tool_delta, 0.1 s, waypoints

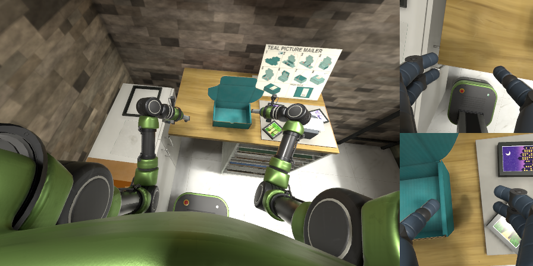R 339 694 485, 7 81 59, 99 0 -13, 71, tips 0 -45 145, 12 44 146, -12 43 146. L -118 680 425, 1 94 34, 100 0 -3, 71, tips 0 45 145, 12 -44 146, -12 -43 146. Base. Camera 815, 0 89 46, 100 0 0

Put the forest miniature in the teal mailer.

R494535472500493500499t500500500i500501500m500500500 L500500500501499499500t500500500i500500500m500500500 B500500500
